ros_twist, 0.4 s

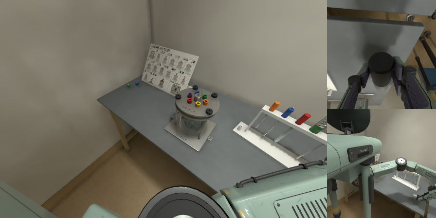R 386 -506 859, 12 55 -83, -97 23 1, 41. Base. Head 22 45. Camera 232 30 1352, 66 26 -70, 37 -93 0

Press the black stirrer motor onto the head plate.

twist: {linear: {x: 0.000, y: 0.000, z: 0.008}, angular: {x: 0.00, y: 0.00, z: 0.00}}
gripper: {position: 0.032}
cmd_vel: {linear: {x: 0.000, y: 0.000}, angular: {z: 0.000}}
head: {pan: 0.00, tilt: 0.00}
